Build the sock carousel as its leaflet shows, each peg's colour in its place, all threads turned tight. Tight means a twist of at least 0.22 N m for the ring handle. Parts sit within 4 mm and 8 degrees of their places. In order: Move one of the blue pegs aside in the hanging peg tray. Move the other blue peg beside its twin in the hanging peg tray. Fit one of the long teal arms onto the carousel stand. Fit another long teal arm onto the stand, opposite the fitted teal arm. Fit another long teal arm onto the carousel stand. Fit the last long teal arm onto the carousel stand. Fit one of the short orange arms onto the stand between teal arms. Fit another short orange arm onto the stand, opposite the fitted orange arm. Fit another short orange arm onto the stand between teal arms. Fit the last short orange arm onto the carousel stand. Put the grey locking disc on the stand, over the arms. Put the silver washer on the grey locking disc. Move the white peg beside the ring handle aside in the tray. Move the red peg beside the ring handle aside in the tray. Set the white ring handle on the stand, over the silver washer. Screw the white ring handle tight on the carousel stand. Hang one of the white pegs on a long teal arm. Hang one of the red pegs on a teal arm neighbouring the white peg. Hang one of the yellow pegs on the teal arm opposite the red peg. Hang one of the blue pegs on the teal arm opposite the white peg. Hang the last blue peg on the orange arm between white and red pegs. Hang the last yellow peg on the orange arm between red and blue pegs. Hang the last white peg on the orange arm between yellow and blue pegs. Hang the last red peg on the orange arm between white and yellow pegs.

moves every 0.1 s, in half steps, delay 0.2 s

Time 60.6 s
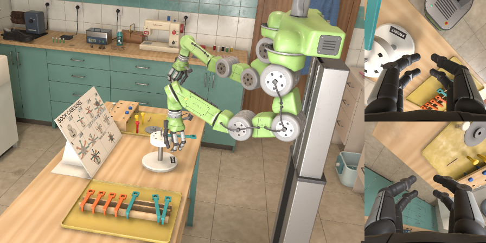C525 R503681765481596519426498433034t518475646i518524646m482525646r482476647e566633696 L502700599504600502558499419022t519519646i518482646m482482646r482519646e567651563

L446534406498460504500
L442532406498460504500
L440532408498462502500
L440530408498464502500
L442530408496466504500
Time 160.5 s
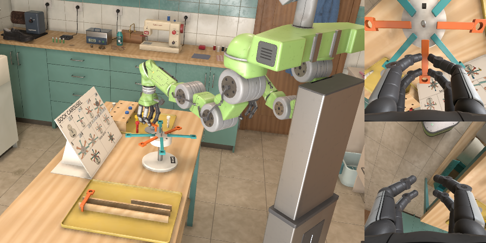C525 R590689680500600500410500457034t518475646i518525646m482525646r482476647e621647612 L473690645502600499434501424007t518511645i518488646m482488646r482511645e517629582

L502518500
hold
L502502496
hold
hold
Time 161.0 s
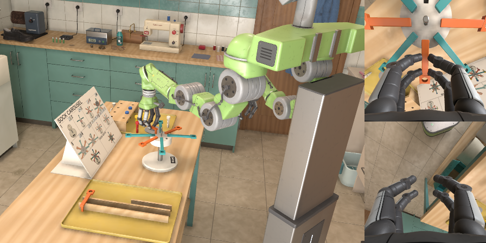C525 R590689680500600500410500457034t518475646i518525646m482525646r482476647e621647612 L474694646502600499434501424007t518511646i518488646m482488645r482511645e517630583

L502508498
L502518498
L500522498
L500518496
L502512496
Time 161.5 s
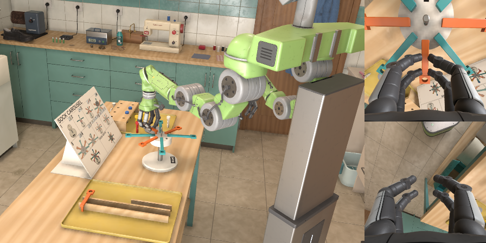C525 R590689680500600500410500457034t518475646i518525646m482525646r482476647e621647612 L474698646502600499434501425007t518511646i518488646m482488645r482511645e517632583

hold
hold
Lt500477488i500534479m500533480r500468481
Lt500492497i500513495m500512495r500488495
Lt500501500i500500501m500500501r500500501
Lt500501500i500499500m500499500r500501500
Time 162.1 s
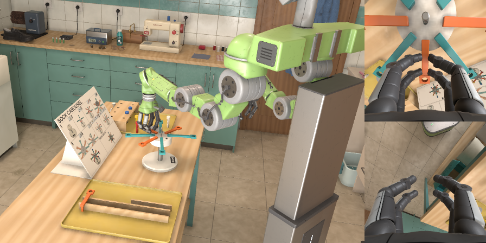C525 R590689680500600500410500457034t518475646i518525646m482525646r482476647e621647612 L474699646502600499434501425008t518511646i518488646m482488646r482511646e517632583

Lt500501500i500499500m500499500r500501500
Lt500501499i500498499m500499499r500501499
Lt500504499i500496499m500497499r500503499
Lm500496499r500504499
Li500498500m500497500r500503500
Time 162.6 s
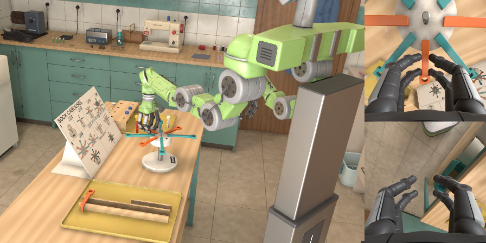C525 R590689680500600500410500457034t518475646i518525646m482525646r482476647e621647612 L474699646502600499434501424014t518514646i518485646m482485646r482514646e517632583

Lt500502501i500499501r500503501
L500496498i500499501m500499501
L500486498i500499501m500499501
L500474496t500501500
L498460490500496500500t500501500i500499500m500499500r500501500
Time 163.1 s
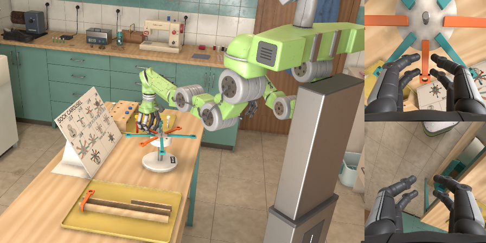C525 R590689680500600500410500457034t518475646i518525646m482525646r482476647e621647612 L474698646502600499434501425021t518519646i518481646m482481646r482518646e517632583

L492454478500490500500
L480460456500478500500
L468474430500464500500e494504460
L458488406500452500500e494516446
L454500392498444500500
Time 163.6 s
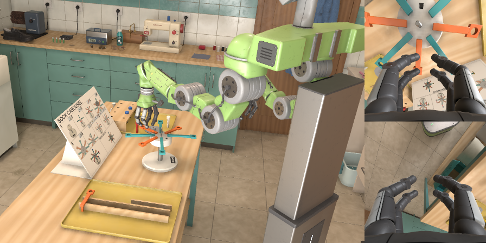C525 R590689680500600500410500457034t518475646i518525646m482525646r482476647e621647612 L470689638502600500447501415023t518519646i518481646m482481646r482519646e517630577

L454508386498438500500
L454512386498436500500
L456518388498436500500
L456528390498436500500
L456538394498436500500
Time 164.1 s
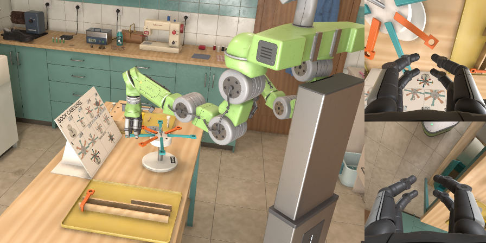C525 R590689679500600500410500457034t518475646i518525646m482525646r482476647e621647612 L457691609501600501500501400023t518519646i518481646m482481646r482519646e516634560

L456542398498434502500
L452544398498432502500
L450546400498434502500
L446546402500434502500
L444546404500436502500
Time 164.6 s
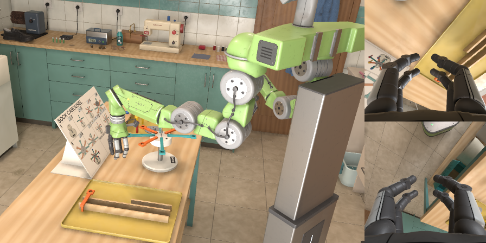C525 R590689679500600500410500457034t518475646i518525646m482525646r482476647e621647612 L444703582501600500557500418023t518519646i518481646m482481646r482519646e513638549

L442544404498436502500
L442542404498436502500
L446542406500440502500
L452536414500446502500
L464526434500460502500
